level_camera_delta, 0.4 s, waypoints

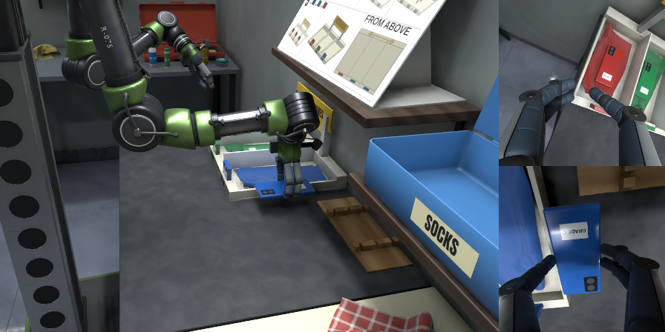R 115 566 955, 4 100 -1, 24 -2 -97, 64, tips 0 -47 145, 12 34 146, -12 34 146. L -127 461 1460, 48 87 12, 52 -17 -84, 21, tips 0 20 145, 12 -18 146, -12 -18 146. Base. Camera 625, 2 47 88, 100 -3 0

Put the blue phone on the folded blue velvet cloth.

R493500591500504500485t500525497i500480496m500480496 L500500500500500500501t500500500i500500500m500500500 B500500500
